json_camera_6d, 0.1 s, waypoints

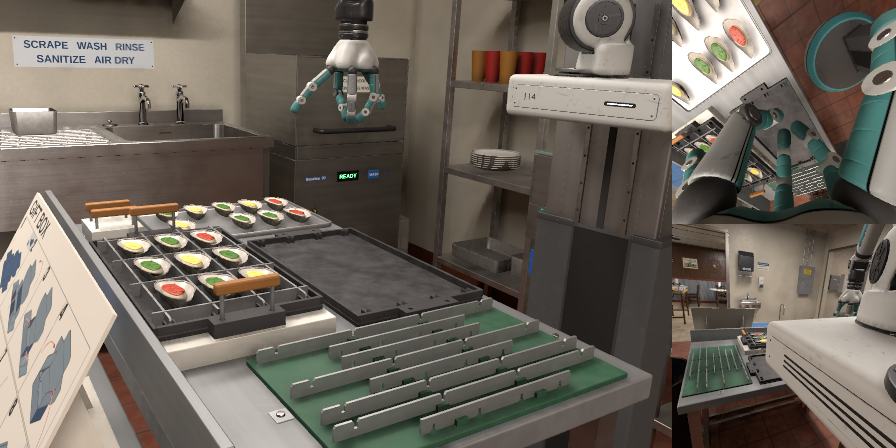R 31 -224 1307, -3 96 27, 58 24 -78, 16, tips 0 -14 147, 111 -36 129, 10 14 147, -10 14 147, -111 -36 129. Base. Camera 377, 3 -96 -26
{"arm": {"position": [0.031, -0.224, 1.307], "rotation": [0.816, -0.136, 0.562, 0.578, 0.236, -0.781], "gripper": 0.016, "thumb": [0.000, -0.014, 0.147], "index": [0.111, -0.036, 0.129], "middle": [0.010, 0.014, 0.147], "ring": [-0.010, 0.014, 0.147], "little": [-0.111, -0.036, 0.129]}, "base": [0.000, 0.000, 0.000]}

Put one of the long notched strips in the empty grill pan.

{"arm": {"position": [0.023, -0.205, 1.237], "rotation": [0.796, -0.135, 0.590, 0.604, 0.227, -0.764], "gripper": 0.016, "thumb": [0.000, -0.013, 0.146], "index": [0.112, -0.037, 0.129], "middle": [0.010, 0.013, 0.147], "ring": [-0.010, 0.013, 0.147], "little": [-0.112, -0.037, 0.129]}, "base": [0.000, 0.000, 0.000]}
